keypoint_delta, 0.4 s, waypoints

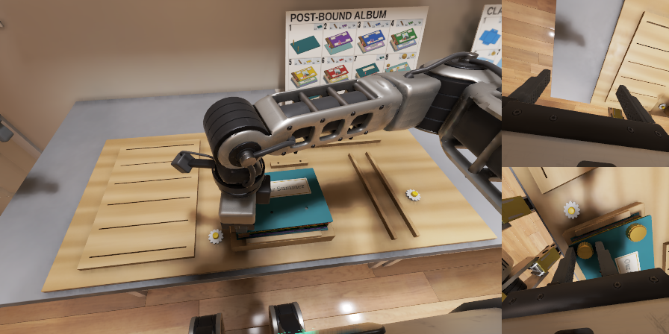R -16 370 175, 0 100 1, 4 -1 100, 34. L -480 249 262, 0 100 0, 99 0 11, 110. Base. Head -7 52. Camera 464, 0 79 62, 100 0 0

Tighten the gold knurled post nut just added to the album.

R500500501545499520454500477 L500500500 B500500500
